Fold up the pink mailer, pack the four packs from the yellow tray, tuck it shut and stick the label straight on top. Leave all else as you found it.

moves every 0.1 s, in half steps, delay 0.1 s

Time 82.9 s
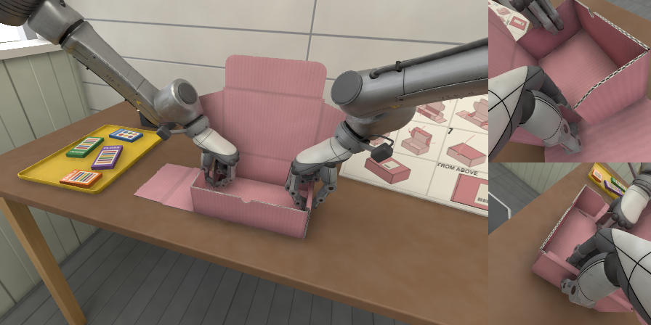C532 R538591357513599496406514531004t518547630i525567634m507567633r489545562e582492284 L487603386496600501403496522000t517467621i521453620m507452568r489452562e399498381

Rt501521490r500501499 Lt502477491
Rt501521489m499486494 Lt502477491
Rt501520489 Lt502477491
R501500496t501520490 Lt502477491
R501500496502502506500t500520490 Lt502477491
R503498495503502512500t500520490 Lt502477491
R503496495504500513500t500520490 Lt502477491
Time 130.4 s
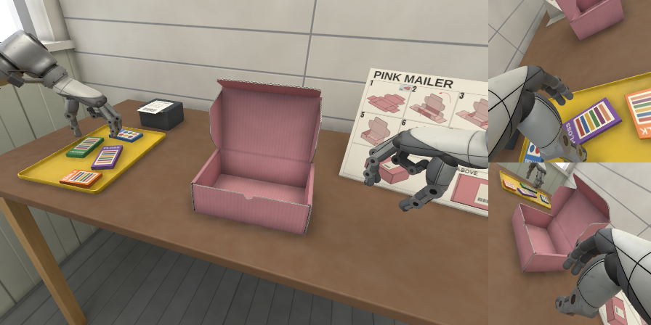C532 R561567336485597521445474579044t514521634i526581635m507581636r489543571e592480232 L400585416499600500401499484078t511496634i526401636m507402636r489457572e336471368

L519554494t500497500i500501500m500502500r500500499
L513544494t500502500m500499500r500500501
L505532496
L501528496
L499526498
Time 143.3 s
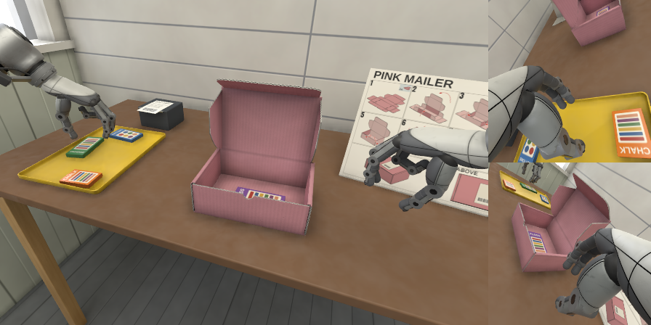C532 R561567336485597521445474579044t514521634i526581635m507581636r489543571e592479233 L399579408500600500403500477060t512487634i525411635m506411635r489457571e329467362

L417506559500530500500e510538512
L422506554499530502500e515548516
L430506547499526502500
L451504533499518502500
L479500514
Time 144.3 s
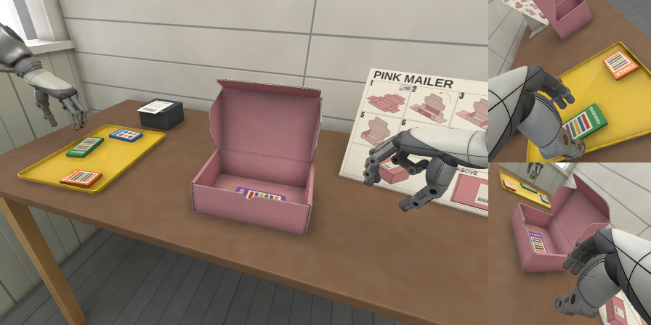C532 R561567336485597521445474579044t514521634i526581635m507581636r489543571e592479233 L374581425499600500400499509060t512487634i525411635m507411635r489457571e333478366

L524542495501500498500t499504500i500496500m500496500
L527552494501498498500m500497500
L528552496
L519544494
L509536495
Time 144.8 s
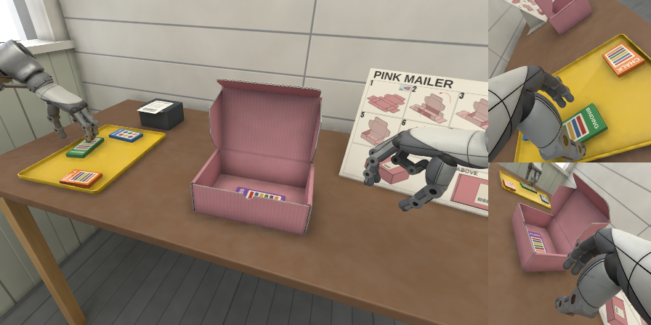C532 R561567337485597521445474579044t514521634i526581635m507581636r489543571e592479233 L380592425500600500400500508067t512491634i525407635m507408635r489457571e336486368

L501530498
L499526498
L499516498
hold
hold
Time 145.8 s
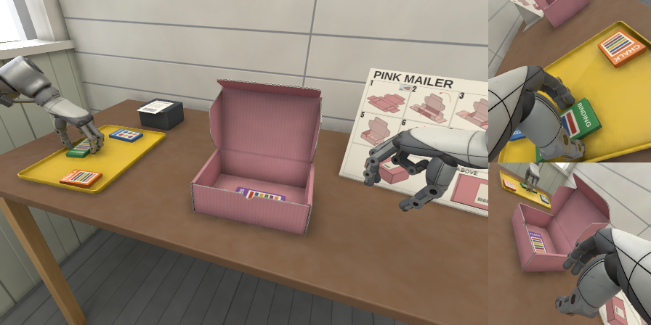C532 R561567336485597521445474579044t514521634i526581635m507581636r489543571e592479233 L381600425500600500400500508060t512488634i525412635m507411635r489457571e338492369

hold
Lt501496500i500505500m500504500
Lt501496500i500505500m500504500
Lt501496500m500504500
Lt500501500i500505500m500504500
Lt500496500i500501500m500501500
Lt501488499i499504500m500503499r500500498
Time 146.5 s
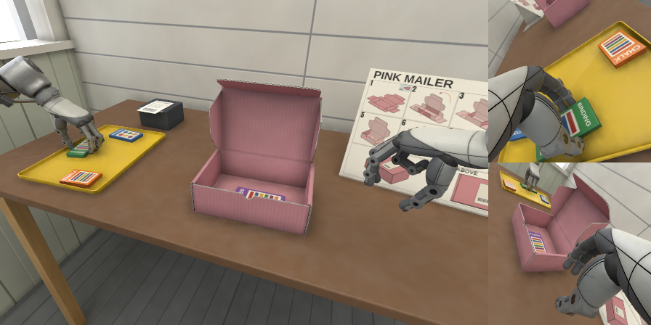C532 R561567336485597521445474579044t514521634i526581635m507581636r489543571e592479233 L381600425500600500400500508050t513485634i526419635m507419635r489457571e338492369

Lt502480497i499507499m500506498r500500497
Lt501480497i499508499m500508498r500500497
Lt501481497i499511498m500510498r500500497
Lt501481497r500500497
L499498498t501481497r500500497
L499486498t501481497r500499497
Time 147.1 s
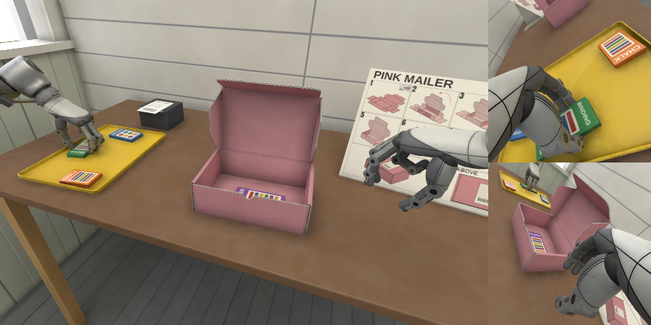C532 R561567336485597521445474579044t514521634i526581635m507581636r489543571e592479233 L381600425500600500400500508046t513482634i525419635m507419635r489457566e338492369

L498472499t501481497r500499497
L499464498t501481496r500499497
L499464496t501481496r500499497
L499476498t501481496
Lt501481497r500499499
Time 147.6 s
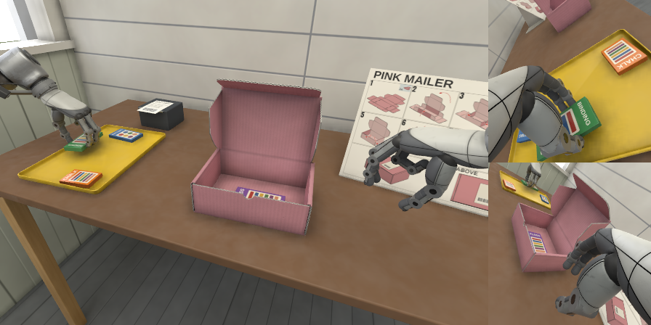C532 R561567336485597521445474579044t514521634i526581635m507581636r489543571e592479233 L381593425500600501400500508046t513482634i526419635m507419635r489455562e336487368

Lt501481497r500498499
Lt501481497
L501496496t501481497
L511480487t501481497
L525462478500498500500t501481497
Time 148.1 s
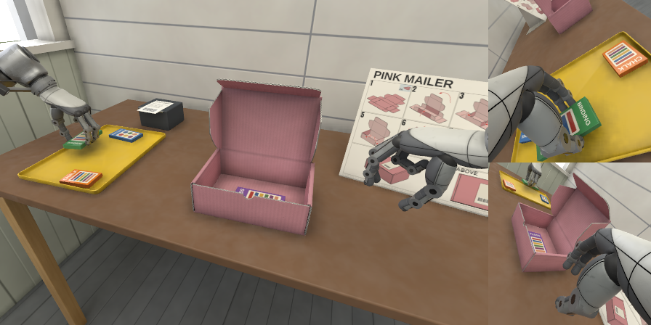C532 R561567337485597521445474579044t514521634i526581635m507581636r489543571e592479233 L381593425500600500400500508046t513482634i525419635m507419635r489453560e336486368

L546454464500492500500t501481496
L562456449500484500500t501480496
L574466439499474498500t501481497
L579478434499466498500t501481497
L583486433499464498500t501481497
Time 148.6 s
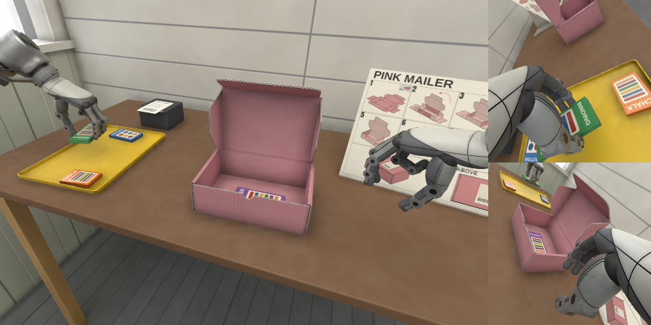C532 R561567336485597521445474579044t514521634i526581635m507581636r489543571e592479233 L395583414500600500400500495046t513482634i526419635m507419635r489453560e331475365

L583486435499464498500t501481496
L583486433499464498500t501481496
L583486433500464500500t501481496
L583488433502464499500t501481497
L581488433502464499500t501481497
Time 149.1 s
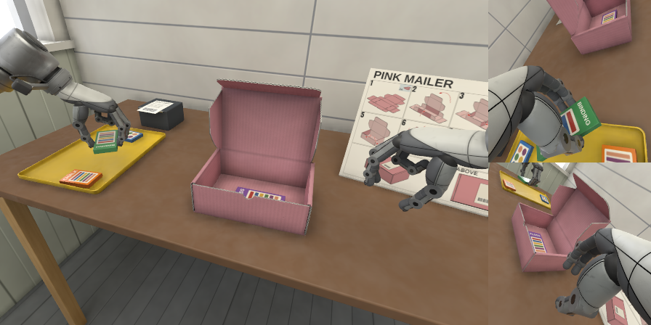C532 R561567336485597521445474579044t514521634i526581635m507581636r489543571e592479233 L416580398500600500407500464046t513482634i526419635m507419635r489453560e332471366

L581488433500462500500t501481497
L583488433500462500500t501481497
L583488435502464499500t500481497
L584490436502466499500t500481497
L587492440500468500500t500481496e614548540
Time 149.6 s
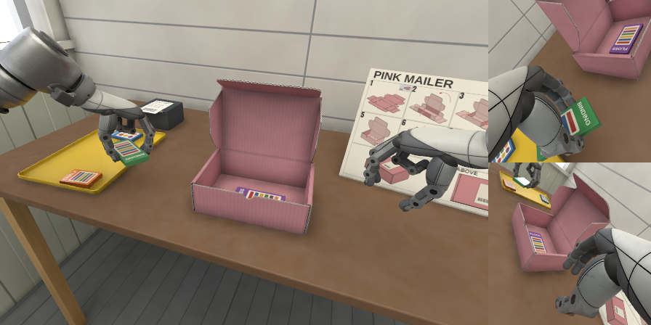C532 R561567336485597521445474579044t514521634i526581635m507581636r489543571e592479233 L441576378500600500427500431046t513482634i526419635m507419635r489453560e347480374

L593492446500468500500t500481496e631546535
L597494453502472499500t500481497e639540527
L599496459502476501500t500481497m499510497
L600498465501476502500t500481497
L601498467500478500500t500481497i500509499e631532494
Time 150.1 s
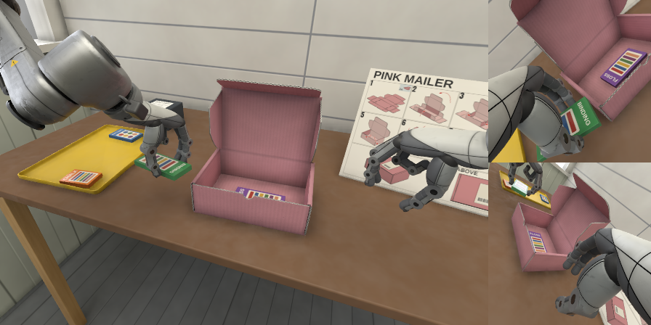C532 R561567336485597521445474579044t514521634i526581635m507581636r489543571e592479233 L466575364500600500450500414046t513482634i526419635m507419635r489453560e380492382

L601498467502478499500t500480497e627524486
L600496471502478499500t500480497e624526475
L601498481502480499500t500480496e610522470
L599500497502484499500t500480496i499509498e599516467
L591500526501490498500t500480496e572502475
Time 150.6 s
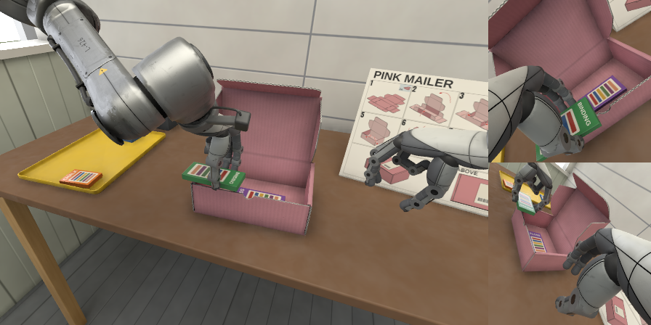C532 R562567336485597521445474579044t514521634i526581635m507581636r489543571e592479233 L495575357500600500469500405046t513482634i526420636m506420635r489453560e414500377

L578502555499496498500t500480496
L560516564t500480496
L545532556501500498500t500480497
L524548535t500480497e518526484
L508560514t500480497
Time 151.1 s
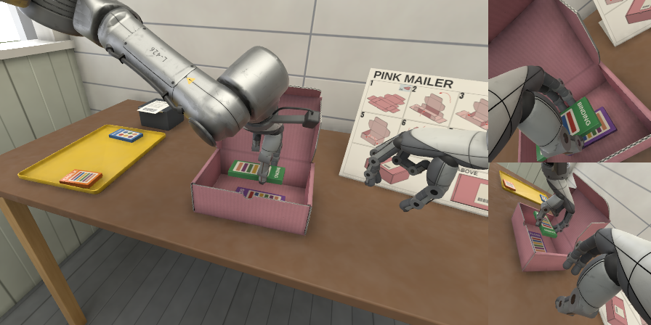C532 R561567336485597521445474579044t514521634i526581635m507581636r489543571e592479233 L515579368499600499475499403046t513482634i526420635m506420635r489453560e427502372

L499562504t500480496
L494558502t500480496
L494548500t500480496
L496532501t500485498i499507499m500507498e505518490
L496516501t500495500i500502500m500502500
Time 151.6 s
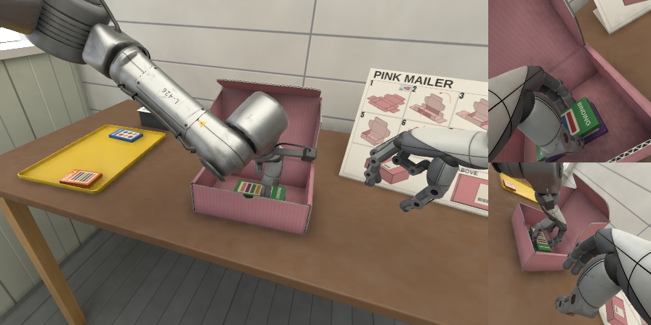C532 R561567336485597521445474579044t514521634i526581635m507581636r489543571e592479233 L517595370500600500474500403046t513482634i526420635m506420635r489453560e429512368

Lt500501500i500499500m500499500
hold
Li500499500m500499500
Lt500500499i500499500m500499500
Lt500502500i500497500m500497500
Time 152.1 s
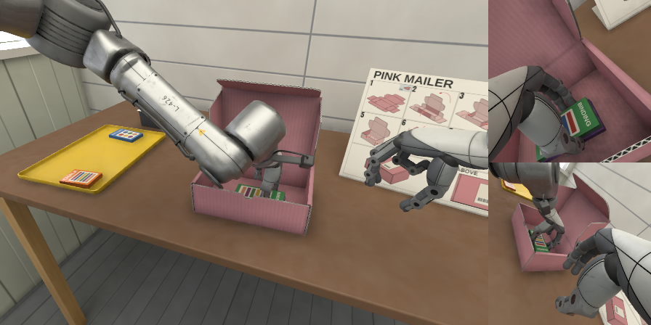C532 R561567336485597521445474579044t514521634i526581635m507581636r489543571e592479233 L516597370500600500474500403050t513484634i526418635m507418635r489453560e429512367

Lt499506500i500493500m500493500r500502503
Lt499508500i500491500m500491500r500503507
Lt499505500r500503507
Lr500502507
hold
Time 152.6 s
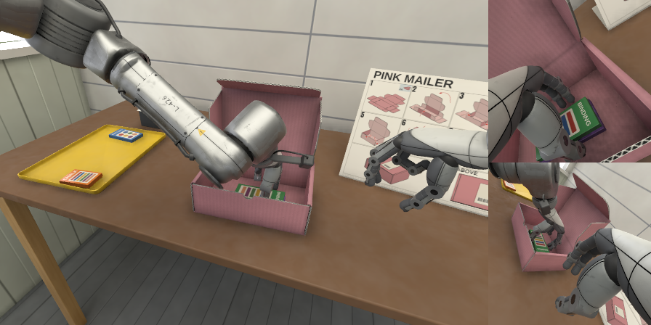C532 R561567336485597521445474579044t514521634i526581635m507581636r489543571e592479233 L516597370500600500474500403067t512491634i526408635m507408635r489456567e429512367

Lt500499500r500500503
hold
Lr500500501
Lr500500501
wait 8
L492474500t500502500i499497500m500497500
L484446502
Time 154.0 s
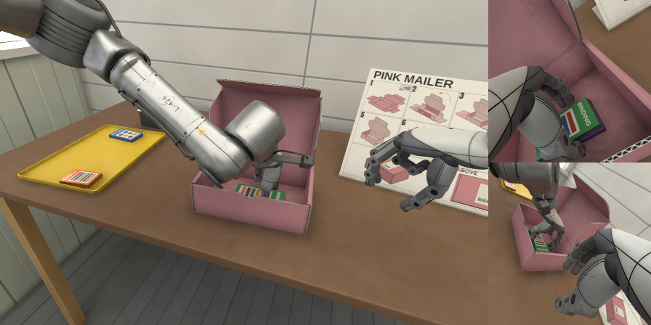C532 R561567336485597521445474579044t514521634i526581635m507581636r489543571e592479233 L516597370500600500474500403067t512491634i526408635m507408635r489457571e429512367

L478422504t500502500e481452526
L472410496i500499500e479440529
L455424473t500501500
L438448449
L424472437
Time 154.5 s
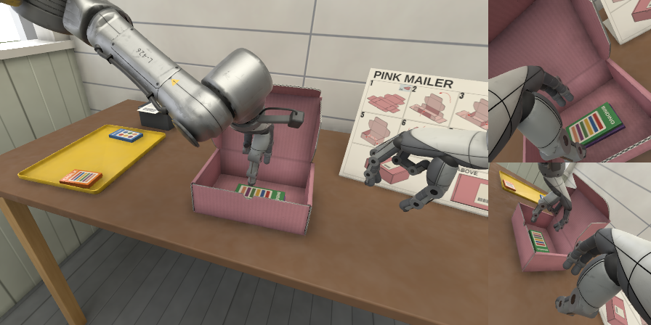C532 R561567336485597521445474579044t514521634i526581635m507581636r489543571e592479233 L508577367501600500474501403072t511493634i525405635m507405635r489457571e422501374

L416488439e460498514
L405496467e444498516
L396500499e421494521
L391502519499502502500e404488521
L394502528e397484517
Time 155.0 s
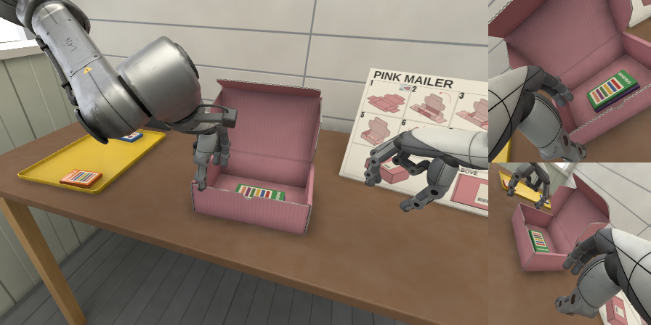C532 R561567336485597521445474579044t514521634i526581635m507581636r489543571e592479233 L483574359501600501474501403072t511493634i525405635m507405635r489457571e406500379

L395500532e393478512
L395500534e391478504
L400502543500502500500e387474497
L407504554e391472490
L414506564e398466486
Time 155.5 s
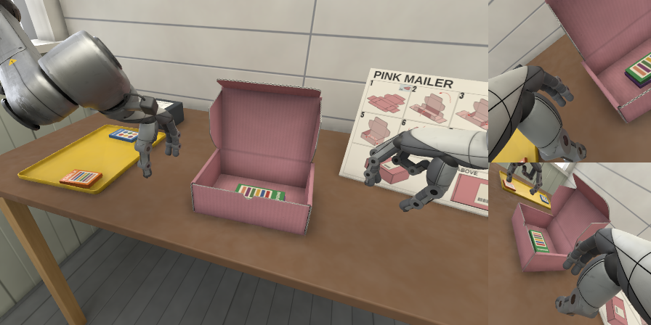C532 R561567336485597521445474579044t514521634i526581635m507581636r489543571e592479233 L456575370501600500472501404072t511493634i525405635m507405635r489457571e376494382

R498498499 L421506573e407466481
L429506581500502500500e417466478
L433506584e429468477
L433506584500502500500e441472477
L434504583e448476478
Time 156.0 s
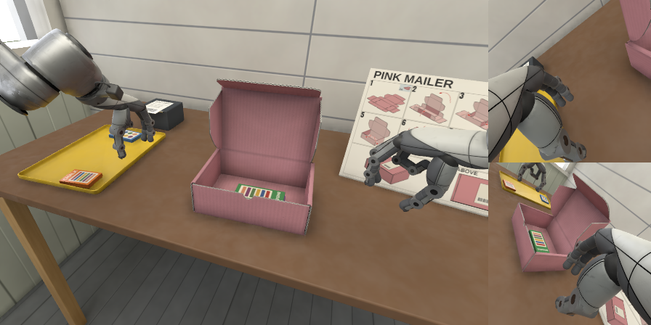C532 R561567336485597521445474579044t514521634i526581635m507581636r489543571e592479233 L436577391500600500471500404072t511493634i525405635m507405635r489457571e351485376

L434504583e457480481
L433506584502502499500e462484482
L433504586e468484484
L434506583
L434506583
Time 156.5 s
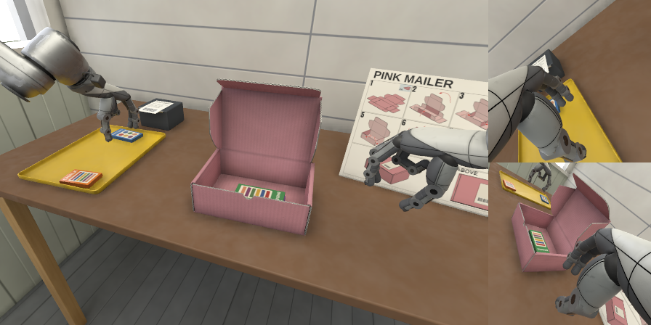C532 R561567336485597521445474579044t514521634i526581635m507581636r489543571e592479233 L418579415500600500469500405072t511493634i525405635m507405635r489457571e339479370

L434506583500502500500
L436504581
L437504578e505498503
L443504570502500499500e508498506
L454502559e508504506
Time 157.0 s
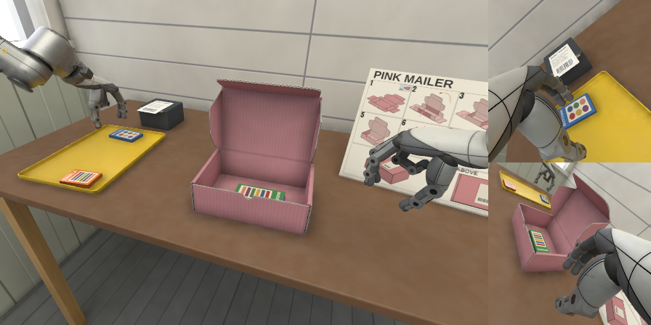C532 R561567336485597521445474579044t514521634i526581635m507581636r489543571e592479233 L402581436500600499468499405072t511493634i525405635m507405635r489457571e336478369

L472502533502500499500e505506505
L491498511e503502503
hold
hold
hold
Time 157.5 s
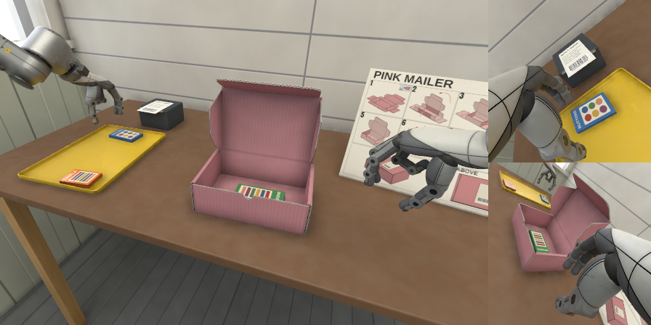C532 R561567336485597521445474579044t514521634i526581635m507581636r489543571e592479233 L396581444501600500468500405072t511493634i525405635m507405635r489457571e337478369

hold
L501500498
hold
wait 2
L510518507500502500500t500499500i500501500m500501500
L523540516500504500500
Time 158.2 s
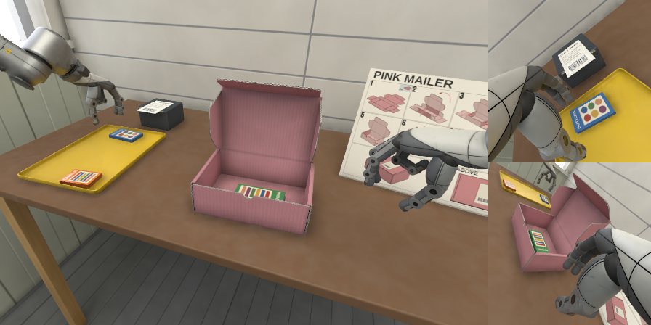C532 R561567336485597521445474579044t514521634i526581635m507581636r489543571e592479233 L396582444501600500468500405072t511493634i525405635m507405635r489457571e337478369

L529550521500506500500
L527550521
L518540513502502499500
L507530504
L500526500
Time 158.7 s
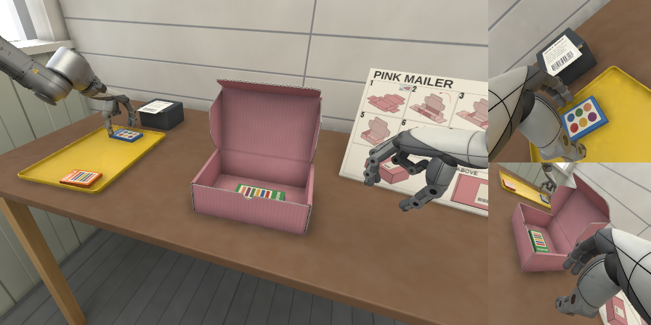C532 R561567337485597521445474579044t514521634i526581635m507581636r489543571e592479233 L403594449500600499464500407070t512492634i525406635m507406635r489457571e346489373

L499524496
L498518492
L495512491
hold
hold
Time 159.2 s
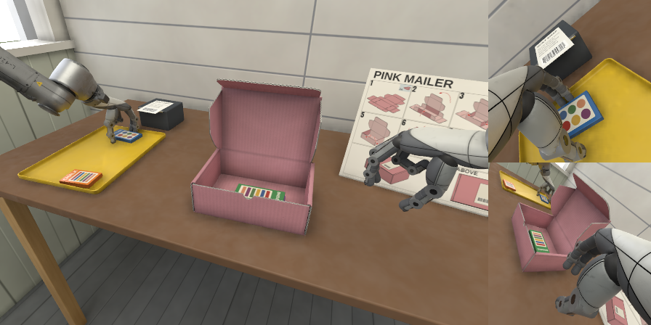C532 R561567336485597521445474579044t514521634i526581635m507581636r489543571e592479233 L403600449500600500464500407070t512492634i525406635m507406635r489457571e346495373

L497500497
Lt500499500i500502500m500502500
Lt501495500i500505500m500505500
hold
Li500505500m500505500
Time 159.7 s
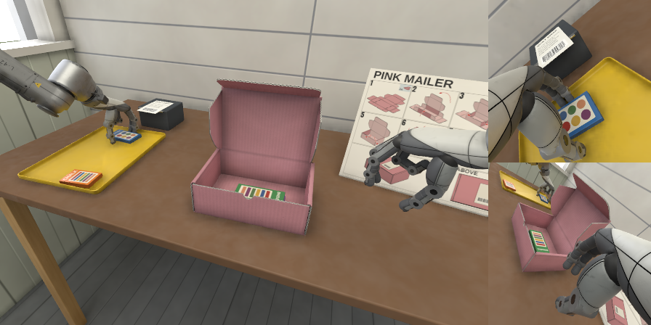C532 R561567336485597521445474579044t514521634i526581635m507581636r489543571e592479233 L403600448501600500464501407066t512490634i525409635m507408635r489457571e346496372

Lt501496500i500505500m500505500
Lt501496500i500505500m500505500
Lt501496500i500505500m500505500
L499500498t501496500i500505500m500505500
Lt501496500i500505500m500505500
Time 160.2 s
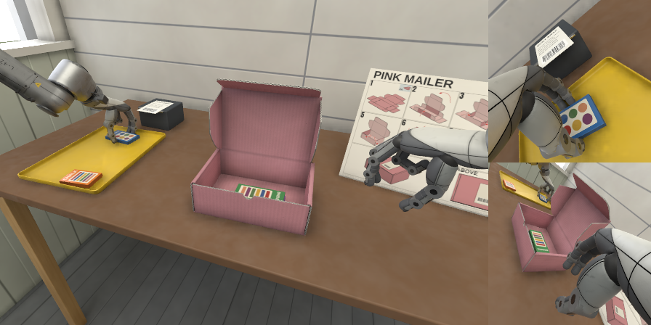C532 R561567336485597521445474579044t514521634i526581635m507581636r489543571e592479233 L403600448501600500464500407055t513486634i525415636m507415635r489457571e346495372

Lt500499500i500501500m501500500
Lt500492499i500503499m500502499r500500499
Lt501484498i500506499m500505499r500500497
Lt501480497i499509499m499508498
Lt501481497m500508498r500500497
L499498498t501481497i499511498m500510498r500500497
L499486498t501481497r500500497
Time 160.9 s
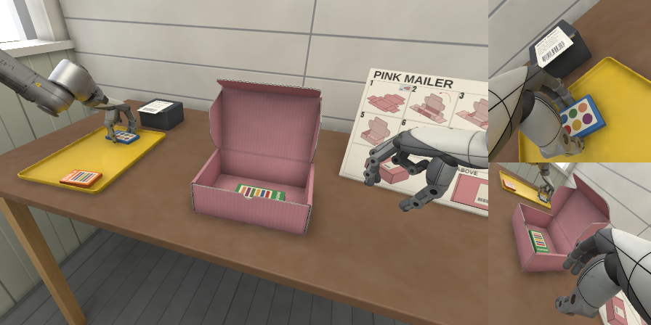C532 R561567336485597521445474579044t514521634i526581635m507581636r489543571e592479233 L403600448501600500464500407050t513483634i525417635m507416635r489457568e346495372

L499472498t501481497r500500497
L499464498t501481497i499510499r500499497e504464507
L498464499t501480497r500499497
L498476499t501480497r500499497
Lt501480497
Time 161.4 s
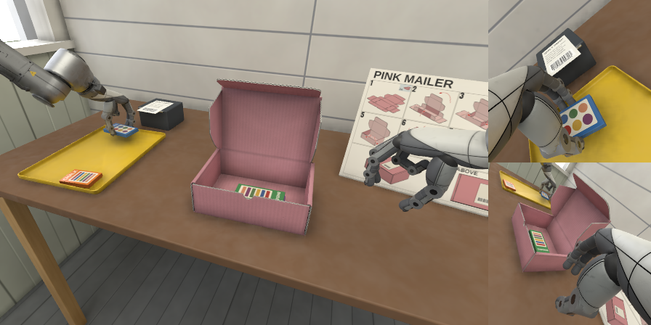C532 R561567336485597521445474579044t514521634i526581635m507581636r489543571e592479233 L403593449501600501464501407050t513484634i526418635m507417635r489456563e345489373

Lt501480497r500499498
Lt501480497
L501494496t501480497r500498499
L508478485t501480497
L518462470t501480497
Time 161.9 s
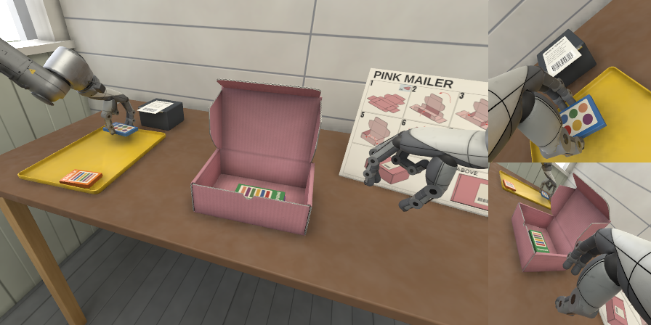C532 R561567336485597521445474579044t514521634i526581635m507581636r489543571e592479233 L403592448501600500464500407050t513484634i526418635m507417635r489454560e345488373

L531454447t501481497
L542458428t501481497
L551470417t501481497
L555482409498498501500t501480497e505490505
L556488407498496501500t501480497e512496507
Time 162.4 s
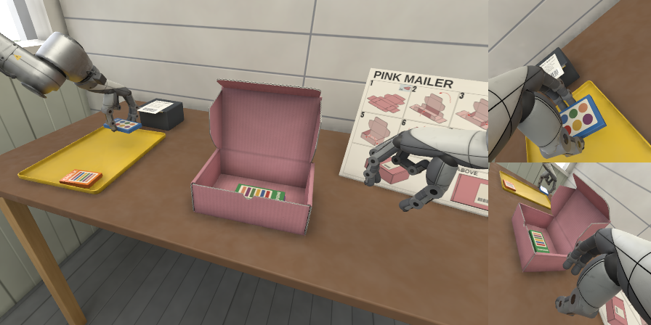C532 R561567336485597521445474579044t514521634i526581635m507581636r489543571e592479233 L414582431501600501465501406050t513484634i526418635m507417635r489453560e340481371

L558490406t501480497e517504510
L558490406498498501500t501481497e525510514
L556488407t501481497e529514515
L558488406500498500500t501480497e532514516
L556488407t501480497e545516520
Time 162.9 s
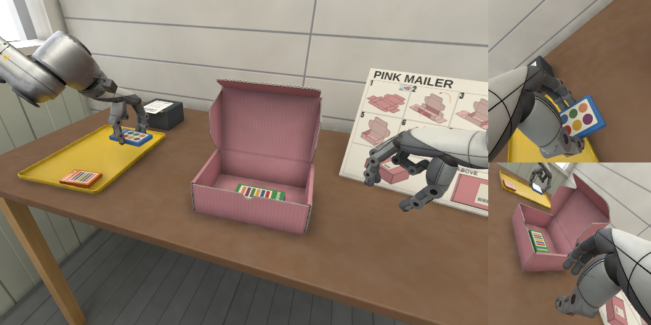C532 R561566336485597521445474579044t514521634i526581635m507581636r489543571e592479233 L430579405500600501467501406050t513484634i526418635m507417635r489453560e344482373

L556490407498498501500t501480497
L559488408498498501500t501481497
L559490408498498501500t502481497e569530522
L560490410498498501500t502480497e579530521
L568490418498496501500t502480497e595530520
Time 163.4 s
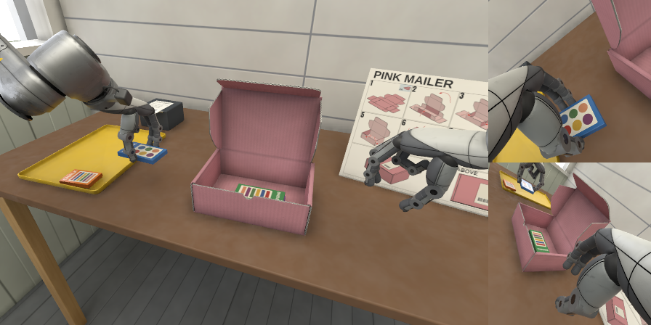C532 R561567336485597521445474579044t514521634i526581635m507581636r489543571e592479233 L446576380501600500470501405050t513484634i526418635m507417635r489453560e358489378

L579492427t502480497e607530517
L589494439500498500500t502481497e615530511
L594496450t502481497e618526504
L599496459500498500500t502480497e617524495
L601496467t502480497e611520489
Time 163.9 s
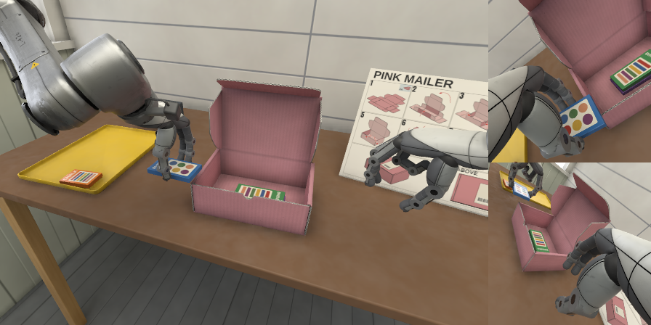C532 R561567336485597521445474579044t514521634i526581635m507581636r489543571e592479233 L470575363500600500472500404050t513484634i526418635m507417635r489453560e386497382

L601498469500498500500t502480497e608514484
L601498475t502481497e600510480
L596498502t502481497e583504478
L592500530t502480497e563498482
L580506554t502480497e548498484
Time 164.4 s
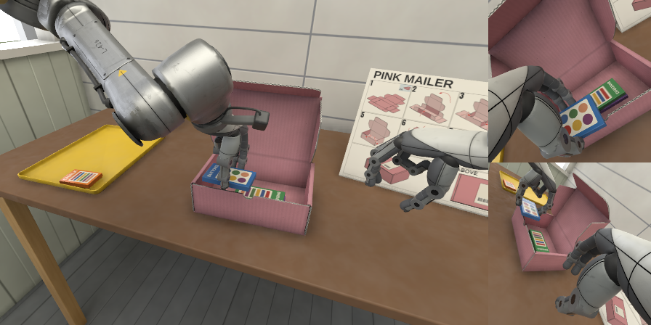C532 R562567336485597521445474579044t514521634i526581635m507581636r489543571e592479233 L498575359499600500474500404050t513484634i526418635m507417635r489453560e415500377

L565516567t502480497e534506486
L540534553t502481497e523518487
L518552528t502481497e515534485
L505560511t502480497e508540485
L497558505t502480497e504538486
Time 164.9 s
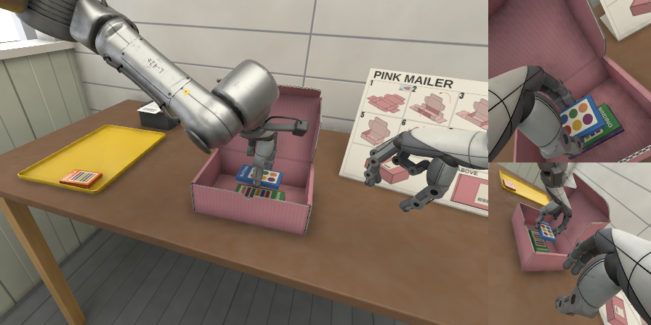C532 R562567336485597521445474579044t514521634i526581635m507581636r489543571e592479233 L512585371499600500473499404050t513484634i526418636m507417635r489453560e424503373

L494548502501500498500t502480497
L494534502t501485498i499508499m499507499
L496518499t500495500i500503500m500502500
Lt500501500i500499500m500499500
hold
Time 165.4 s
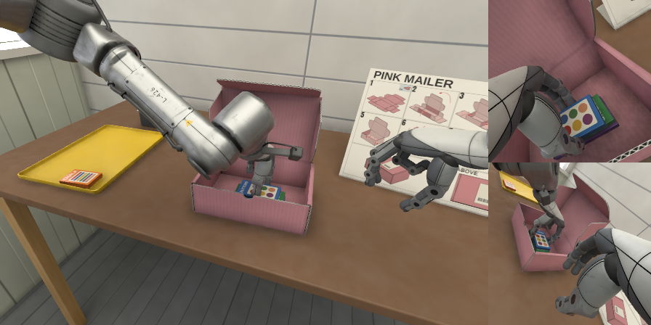C532 R561567336485597521445474579044t514521634i526581635m507581636r489543571e592479233 L512594372500600500474500404052t513485634i526417636m507416635r489453560e425511370

Li500499500m500499500
Lt500501500i500499500m500499500
Lt500502500i500497500m500497500
Lt499506500i500492500m500494500r500501503
Lt499507500i500491500m500492500r500501505
Lt499505500r500501506
Lr500501506
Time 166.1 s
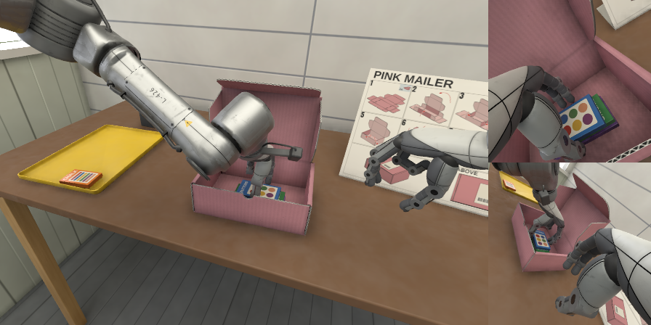C532 R561567336485597521445474579044t514521634i526581635m507581636r489543571e592479233 L512594372500600500473500404068t512492634i526407636m507408635r489454564e425511370

Lr500501505
Lr500502504
hold
Lt500499500
Lr500500501
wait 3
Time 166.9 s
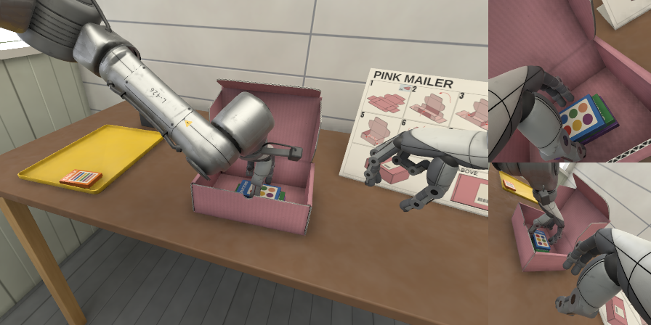C532 R561567336485597521445474579044t514521634i526581635m507581636r489543571e592479233 L512594372500600500473500404070t512492634i526406636m507406635r489456571e425511370

hold
hold
L496498499
hold
L496498499
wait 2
L498472499t500502500i500498500m500498500
L496444499t499505500i500495500m500494500e499466513
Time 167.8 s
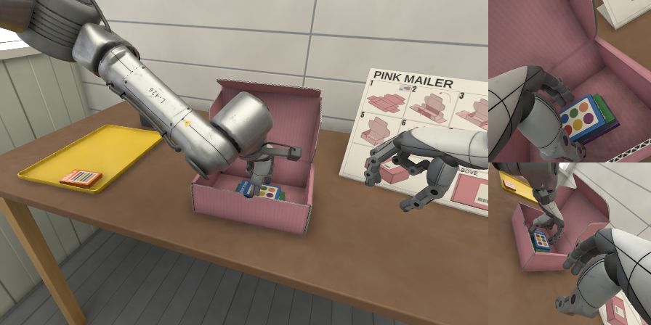C532 R561567336485597521445474579044t514521634i526581635m507581636r489543571e592479233 L512594372500600500473500404070t512492634i526406636m507406635r489456571e424511370

L490422493t499508500i500491500m500491500e495450518
L482412480t498510500i500490500m500490500e488452518
L458434456t498511500i500489500m500489500e480468516
L435466433e471486515
L416488439501506502500e456500515
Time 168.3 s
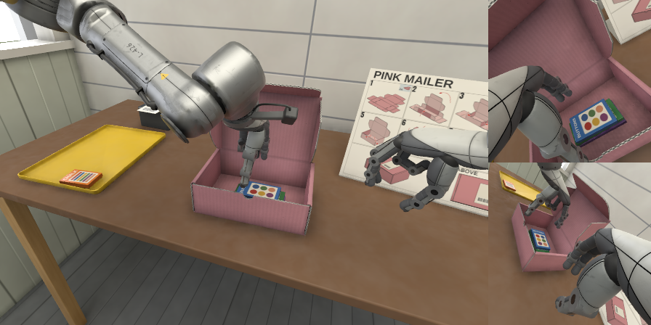C532 R561567336485597521445474579044t514521634i526581635m507581636r489543571e592479233 L505575365501600501474501404099t509506634i526391636m507392635r489456571e420500375

L405494459499516502500e431494522
L397498488498526501500e405484525
L392502514499532502500e382474525
L391502527499536502500e368466519
L392500531498536501500e361460509
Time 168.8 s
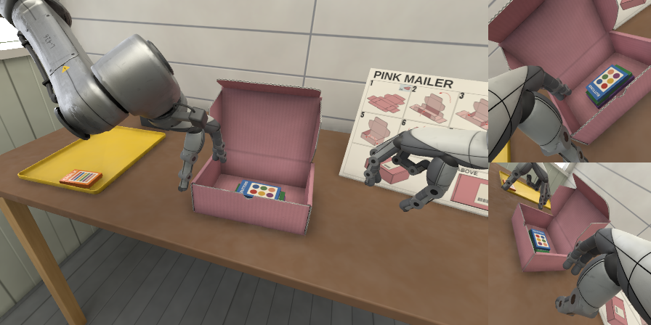C532 R561567336485597521445474579044t514521634i526581635m507581636r489543571e592479233 L479574361500600501454501411102t509508634i526390636m507390635r489456571e398497381

L392500531498538501500e358454497
L392502531498540501500e356456483
L393504535500540500500e361456471
L394506537500542500500e368454461
L394510537498544501500e379452456
